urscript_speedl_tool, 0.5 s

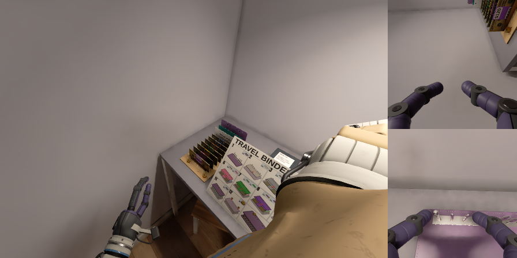R 727 628 364, 49 77 42, 65 0 -76, 53, tips 0 -35 146, 0 34 147. L -153 438 252, 15 0 99, 0 100 0, 23, tips 0 20 146, 0 -20 147. Base. Head -40 39. Camera 667, 0 63 78, 100 0 0

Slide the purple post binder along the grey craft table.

speedl(in_tool([0.002, 0.001, -0.002, -0.01, 0.01, -0.01]), a=5) # right
rq_move(177) # right
set_thumb([0.000, 0.017, 0.000]) # right
set_index([0.000, -0.016, 0.000]) # right
speedl(in_tool([0.000, 0.000, 0.000, 0.00, 0.00, 0.00]), a=5) # left
rq_move(208) # left
set_thumb([0.000, 0.000, 0.000]) # left
set_index([0.000, 0.000, 0.000]) # left
set_base([0.000, 0.000, 0.000])
set_head([0.00, 0.00])
